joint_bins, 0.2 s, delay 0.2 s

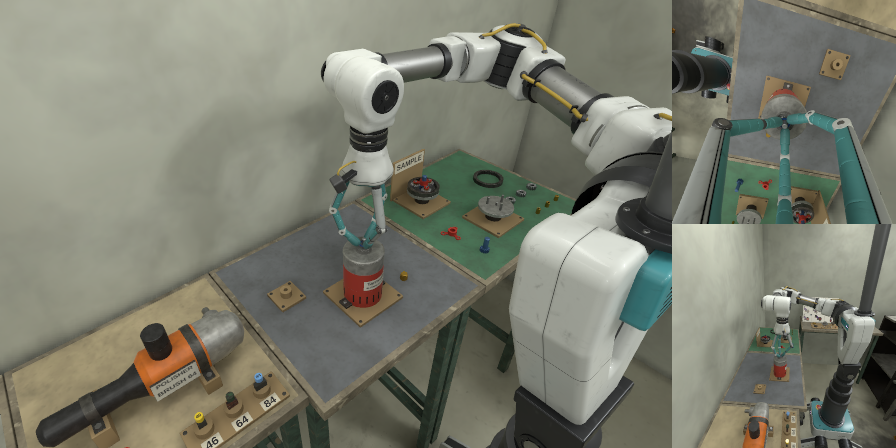R joints 104 23 -87 109 -81 93 -80, 404 28 150, 1 1 -100, 97 -24 1, 10, tips 0 -9 196, 12 5 197, -9 7 197. Torso joints 273. Camera -57 424 662, 64 -46 -61, -60 -80 -2

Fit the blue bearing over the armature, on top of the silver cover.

129 128 129 128 129 129 128 62 128 120 133 137 133 137 119 133 136 128
